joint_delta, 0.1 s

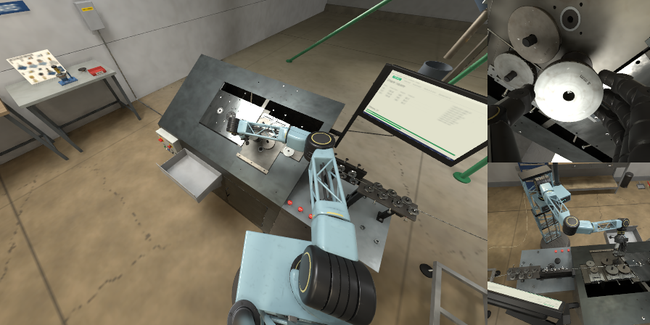R joints 9 94 82 82 44 -93 157, 900 294 1128, 62 -35 -71, 0 90 -44, 98, tips 0 -61 176, 30 51 179, 0 60 178, -30 52 179. Torso joints 795. Base. Camera 15 217 1938, 60 10 -80, 16 -99 0

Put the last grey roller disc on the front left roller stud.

R498506492490486517500485t500524499i500484499m500485500r500485498 B500500500
